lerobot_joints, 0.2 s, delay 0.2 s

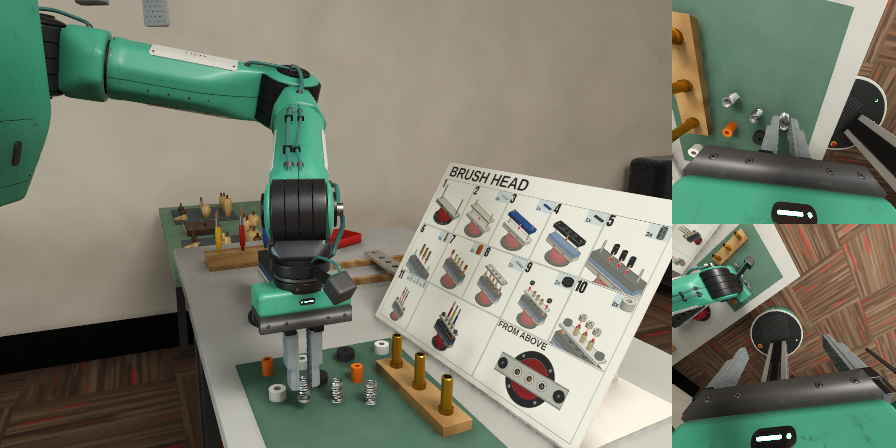R joints 98 38 -59 124 -63 115 -87, 396 -154 453, 0 0 -100, 0 -100 0, 110. L joints 81 17 -107 98 77 -71 17, 511 -3 45, 0 -1 -100, -93 -38 0, 14. Torso joints 686. Base. Camera 574 -592 381, -4 97 -24, 100 4 -1
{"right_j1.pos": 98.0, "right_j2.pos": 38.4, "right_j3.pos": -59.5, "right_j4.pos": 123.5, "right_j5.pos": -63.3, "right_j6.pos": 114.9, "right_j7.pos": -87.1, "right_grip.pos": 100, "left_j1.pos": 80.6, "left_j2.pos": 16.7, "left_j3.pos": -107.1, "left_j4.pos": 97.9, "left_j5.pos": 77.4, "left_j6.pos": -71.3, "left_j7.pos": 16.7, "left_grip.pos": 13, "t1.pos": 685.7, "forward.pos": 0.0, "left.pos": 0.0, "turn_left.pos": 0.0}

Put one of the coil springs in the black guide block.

{"right_j1.pos": 98.1, "right_j2.pos": 38.4, "right_j3.pos": -59.4, "right_j4.pos": 123.4, "right_j5.pos": -63.2, "right_j6.pos": 115.0, "right_j7.pos": -87.1, "right_grip.pos": 100, "left_j1.pos": 84.9, "left_j2.pos": 27.4, "left_j3.pos": -106.8, "left_j4.pos": 114.5, "left_j5.pos": 75.9, "left_j6.pos": -71.2, "left_j7.pos": 22.0, "left_grip.pos": 0, "t1.pos": 684.8, "forward.pos": 0.0, "left.pos": -0.1, "turn_left.pos": 0.0}
